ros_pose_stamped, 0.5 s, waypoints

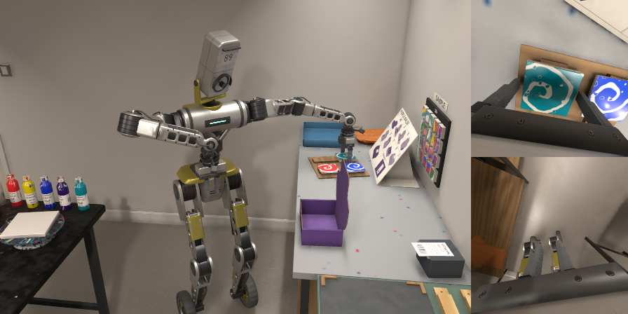R 349 -133 177, 0 0 -100, 0 -100 0, 26. L 63 753 34, 0 0 -100, 93 -38 0, 110. Base. Camera 1727 -652 961, -84 38 -40, 42 91 -3
right_pose: {position: {x: 0.3492, y: -0.1330, z: 0.1770}, orientation: {x: -1.000, y: 0.000, z: 0.000, w: 0.001}}
right_gripper: {position: 0.0260}
left_pose: {position: {x: 0.0632, y: 0.7531, z: 0.0339}, orientation: {x: -0.830, y: -0.558, z: -0.001, w: 0.001}}
left_gripper: {position: 0.1100}
base: {forward: 0.0000, left: 0.0000, turn_left: 0.000}

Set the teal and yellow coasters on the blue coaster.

right_pose: {position: {x: 0.3500, y: -0.1320, z: 0.1767}, orientation: {x: -1.000, y: 0.000, z: 0.000, w: 0.001}}
left_pose: {position: {x: 0.0635, y: 0.7531, z: 0.0354}, orientation: {x: -0.828, y: -0.561, z: 0.001, w: -0.002}}
left_gripper: {position: 0.0800}
